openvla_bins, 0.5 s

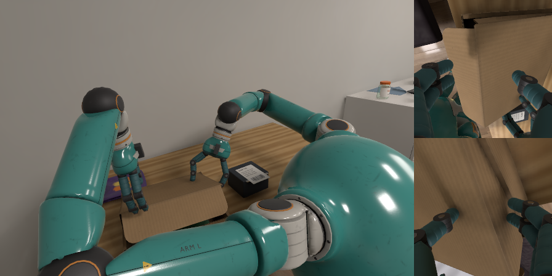R -5 141 768, -32 94 10, 94 33 -4, 65, tips 0 -42 146, 12 41 147, -12 41 147. L -167 134 578, 14 83 54, -24 -50 83, 80, tips 0 49 146, 12 -48 146, -12 -48 146. Base. Camera 1362, -9 -92 -39

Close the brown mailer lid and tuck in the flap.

128 128 128 128 128 128 132 128 128 127 128 128 128 128 128 128 162 129 136 115 110 133 162 128 128 128 128 128 128 128 128 128 128 128 128
